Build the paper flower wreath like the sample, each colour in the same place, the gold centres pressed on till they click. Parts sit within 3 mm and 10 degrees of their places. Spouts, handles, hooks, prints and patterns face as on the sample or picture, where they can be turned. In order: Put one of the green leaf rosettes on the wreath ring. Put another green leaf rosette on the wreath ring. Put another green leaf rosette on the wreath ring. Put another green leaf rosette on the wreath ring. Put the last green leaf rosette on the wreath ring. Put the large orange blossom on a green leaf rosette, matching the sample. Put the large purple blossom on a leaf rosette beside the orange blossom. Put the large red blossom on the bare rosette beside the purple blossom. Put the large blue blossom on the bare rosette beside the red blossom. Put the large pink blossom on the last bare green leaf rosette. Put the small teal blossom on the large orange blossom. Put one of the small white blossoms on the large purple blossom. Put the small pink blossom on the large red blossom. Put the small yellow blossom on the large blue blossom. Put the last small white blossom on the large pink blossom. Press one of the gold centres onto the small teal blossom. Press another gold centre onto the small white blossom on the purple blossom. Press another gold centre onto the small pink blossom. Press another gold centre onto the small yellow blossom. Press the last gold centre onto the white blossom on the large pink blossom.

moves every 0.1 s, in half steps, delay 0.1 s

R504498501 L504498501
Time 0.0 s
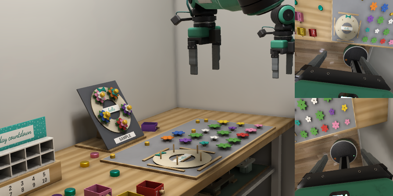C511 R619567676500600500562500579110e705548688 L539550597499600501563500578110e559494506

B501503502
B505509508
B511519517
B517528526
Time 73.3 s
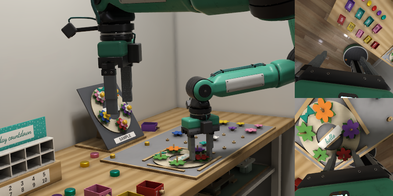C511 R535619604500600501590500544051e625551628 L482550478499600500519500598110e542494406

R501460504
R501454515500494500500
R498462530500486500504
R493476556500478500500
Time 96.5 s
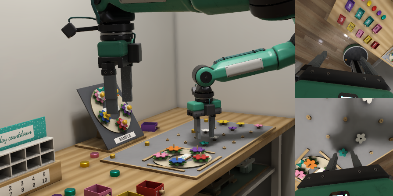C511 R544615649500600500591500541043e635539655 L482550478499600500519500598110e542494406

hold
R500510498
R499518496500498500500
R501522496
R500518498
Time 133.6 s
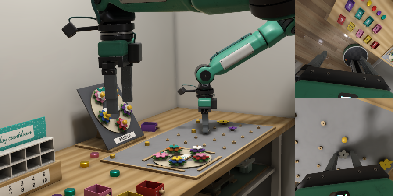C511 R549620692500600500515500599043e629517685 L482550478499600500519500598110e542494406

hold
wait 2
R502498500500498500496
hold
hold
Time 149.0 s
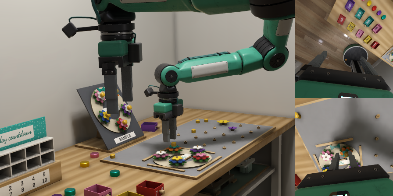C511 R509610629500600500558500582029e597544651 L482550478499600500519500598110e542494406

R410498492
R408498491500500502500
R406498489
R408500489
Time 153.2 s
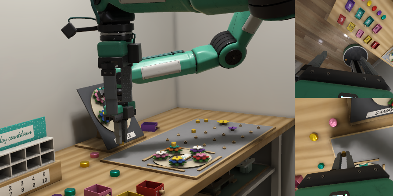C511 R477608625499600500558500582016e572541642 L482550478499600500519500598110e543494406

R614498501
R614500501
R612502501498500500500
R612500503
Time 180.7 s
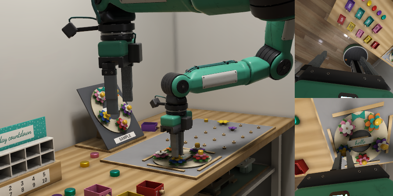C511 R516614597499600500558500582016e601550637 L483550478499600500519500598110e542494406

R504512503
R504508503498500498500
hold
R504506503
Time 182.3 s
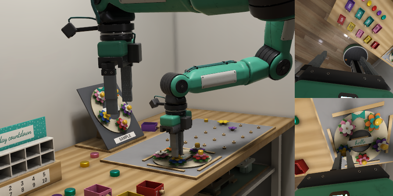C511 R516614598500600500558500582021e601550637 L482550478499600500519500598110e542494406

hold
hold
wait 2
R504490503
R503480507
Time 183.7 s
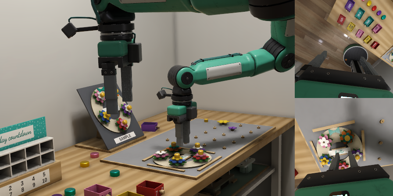C511 R524611625500600500558500582029e612544654 L482550478499600500519500598110e542494406

R532500613
R534500613e532460564
R532498613
R534498615
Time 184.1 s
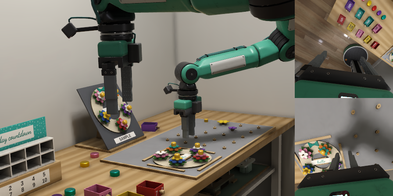C511 R531611648500600500557500582029e620535667 L482550478499600500519500598110e542494406

R532498613
R534500613
R534500613
R534498613
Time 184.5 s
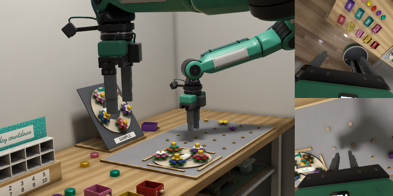C511 R537611672500600500558500582029e626526677 L482550478499600500519500598110e542494406

R532498611
R532498611
R532498613
R532498613
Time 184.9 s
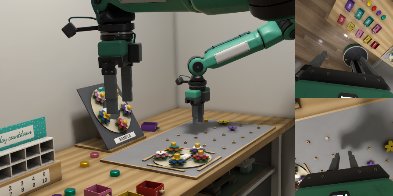C511 R543611695499600500558501582029e629519684 L482550478499600500519500598110e542494406

R534500611
R534498611
R533498609
R531500608
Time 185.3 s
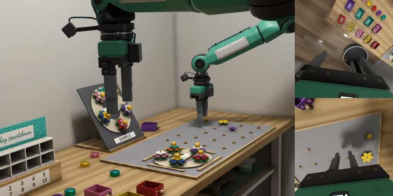C511 R550611718499600499557501582029e628514688 L482550478499600500519500598110e542494406

R530512600
R525522585
R519524559
R513518537
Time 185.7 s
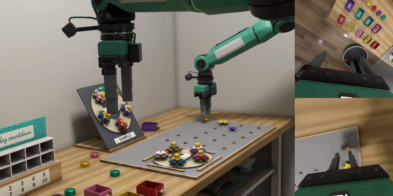C511 R555615736499600499558501582029e622515688 L482550478499600500519500598110e542494406

R507508518
hold
hold
R503498496502500500500
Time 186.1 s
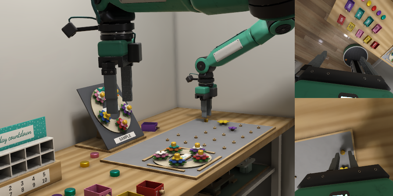C511 R556616738499600499558501582029e620516688 L482550478499600500519500598110e542494406

hold
hold
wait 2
R500496498
hold
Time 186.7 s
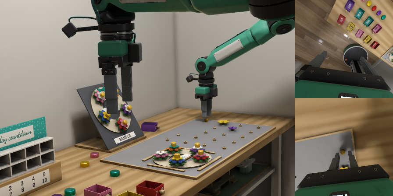C511 R556616738499600500558500582029e621516688 L482550478499600500519500598110e542494406

hold
hold
R499508494500500498500
R498516491
R499518494
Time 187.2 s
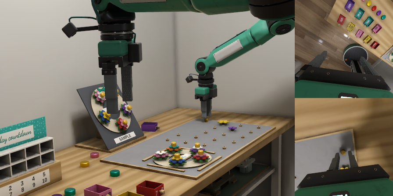C511 R555618738500600500558500582029e619517687 L482550478499600500519500598110e542494406

R501514496
R502508498
hold
hold
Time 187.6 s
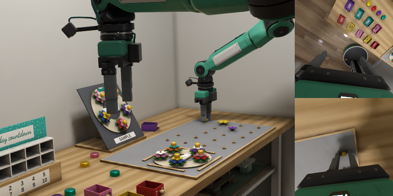C511 R555620737500600500558500582029e618518686 L482550478499600500519500598110e542494406

R500498498500500500471
hold
hold
hold
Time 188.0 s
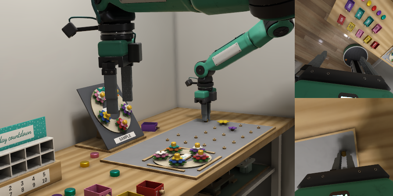C511 R555620737500600500557500582016e618518686 L482550478499600500519500598110e542494406

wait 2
R502482498
R500466498
R497452487
R492450470
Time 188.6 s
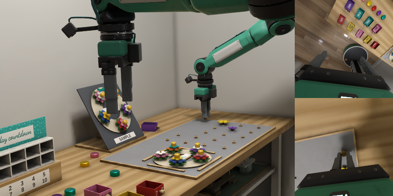C511 R555615736500600500558500582016e621515688 L482550478499600500519500598110e542494406

R480454447
R471468425
R462482406
R460494396
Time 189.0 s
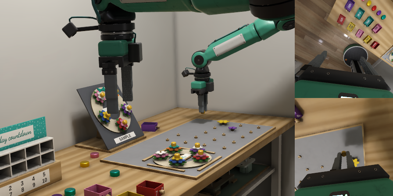C511 R549608722500600501557499582016e627513689 L482550478499600500519500598110e542494406

R457498391
R457500389
R457498391
R457498391
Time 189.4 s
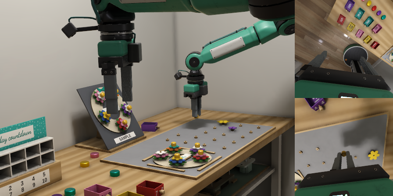C511 R540608700501600501557499582016e625518685 L482550478499600500519500598110e542494406

R455498391
R457500389
R455498389498500502500
R457498391
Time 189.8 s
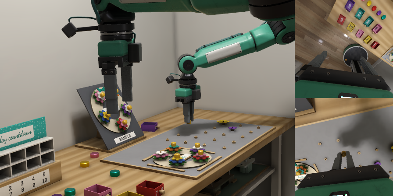C511 R531608678500600500558500582016e620526678 L482550478499600500519500598110e542494406

R459498393e459536463
R459500392
R457500391
R459500393
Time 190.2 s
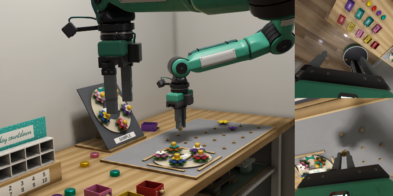C511 R521608655500600500557500582016e612534670 L482550478499600500519500598110e542494406

R457498393
R459498393
R457498389
R459500393
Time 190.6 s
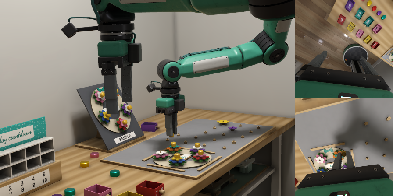C511 R512608633500600500558500582016e602542658 L482550478499600500519500598110e542494406

R462504404
R468508416
R477510442
R487508463
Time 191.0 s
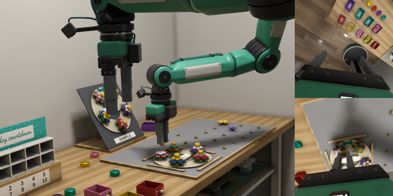C511 R505610616501600500558499582016e593546646 L482550478499600500519500598110e542494406

R495502483
R501500496
hold
hold
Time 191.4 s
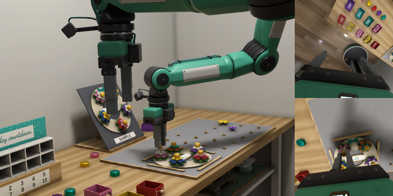C511 R504610613500600500557500582016e592546645 L482550478499600500519500598110e542494406

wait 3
R503498505
hold
hold
R502500500
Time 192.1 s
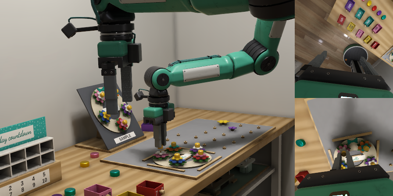C511 R504610614500600500557500582016e592546645 L482550478499600500519500598110e542494406

hold
R502500500
R502502500
R502506498
R502510500
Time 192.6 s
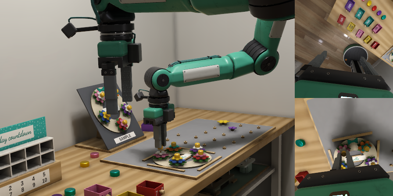C511 R504611613500600500557500582016e592546645 L482550478499600500519500598110e542494406

R502510500
R502508500
hold
hold
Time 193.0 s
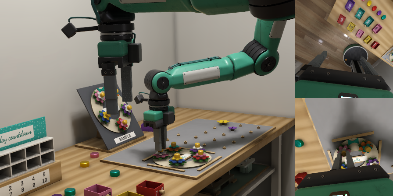C511 R504613613500600500558500582016e592546644 L482550478499600500519500598110e542494406

hold
R502504502
R502508502
R502510502
R502514502
R502516502
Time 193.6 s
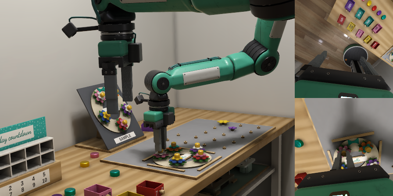C511 R504613613500600500558500582016e592546644 L483550478499600500519500598110e542494406

R502514502
R502510502
R502506502
R502504502
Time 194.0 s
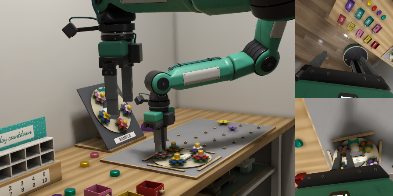C511 R504614613500600500557500582016e592546644 L482550478499600500519500598110e542495406

Re499498506
hold
hold
R502498502
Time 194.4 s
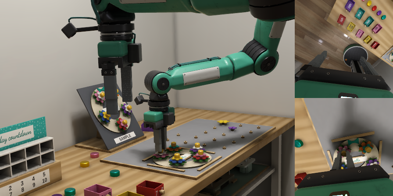C511 R504614613500600500557500582016e591546645 L482550478499600500519500598110e542494406

hold
hold
hold
R502498500
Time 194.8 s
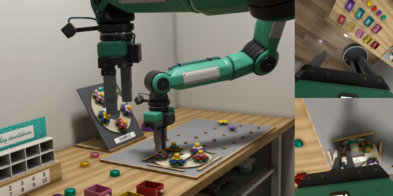C511 R504614613500600500557500582016e592546645 L482550478499600500519500598110e542494406

hold
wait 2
R502498500500500500510
R502498500500500500507
hold
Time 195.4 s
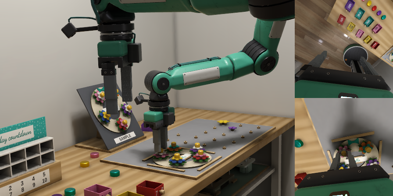C511 R504613613500600500558500582024e592546645 L482550478499600500519500598110e542494406

R504500503
hold
hold
hold
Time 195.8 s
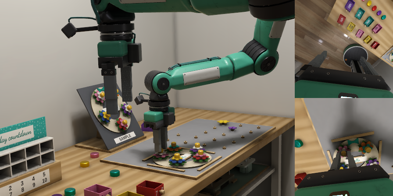C511 R504613613500600500557500582023e592546645 L482550478499600500519500598110e542494406

R502498500
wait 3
R502488502
R502478500
R506484499
R511494494500500502540
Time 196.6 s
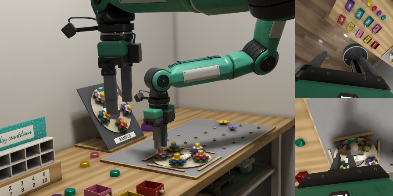C511 R504611613500600500557500582023e592546645 L482550478499600500519500598110e542494406

R520476490500500502540
R528444483500500500540
R535420481500500500540
R537410477500500500533
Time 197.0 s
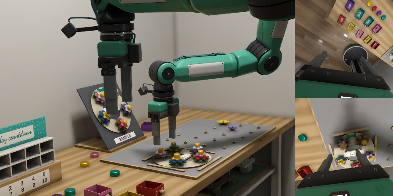C511 R509601610500600500557500582097e596546647 L482550478499600500519500598110e542494406

R537414477
R533426480
R523448486
R514466493
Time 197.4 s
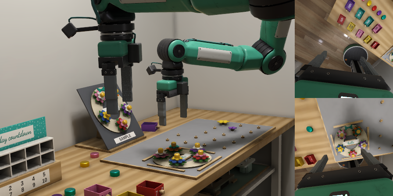C511 R516586606499600500557500582110e599546647 L482550478499600500519500598110e542494406

R509484498
hold
hold
R502498500
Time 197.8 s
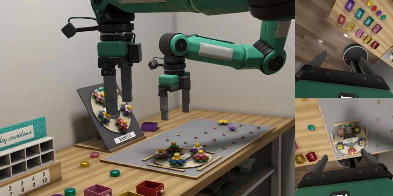C511 R517584605500600500557500582110e599546647 L482550478499600500519500598110e542494406

hold
hold
hold
hold
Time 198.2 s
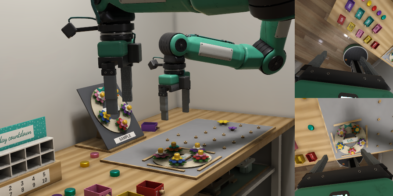C511 R517584605500600500557500582110e599546647 L482550478499600500519500598110e542494406

hold
hold
hold
hold
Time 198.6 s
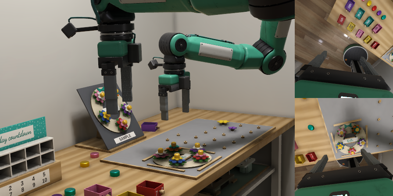C511 R517584605500600500557500582110e599546647 L482550478499600500519500598110e542494406

done
